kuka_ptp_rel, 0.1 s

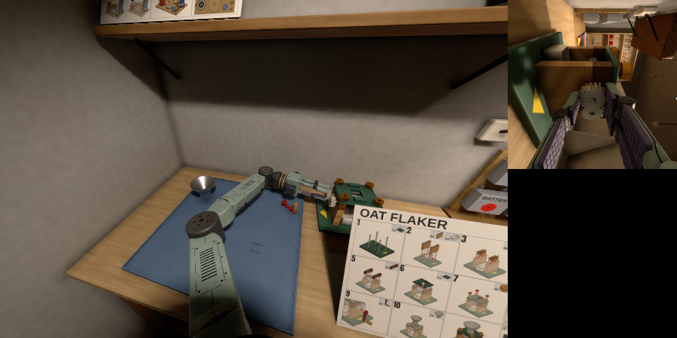R joints -30 75 86 66 16 80 2, 749 -264 101, -44 -90 -1, 0 -1 100, 34. Torso joints 601. Base. Camera 245 1 550, 83 1 -56, 1 -100 0

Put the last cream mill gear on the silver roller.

PTP_REL {A1 0.12, A2 -0.07, A3 0.01, A4 0.18, A5 0.05, A6 -0.29, A7 -0.01}
GRIP(24.1)
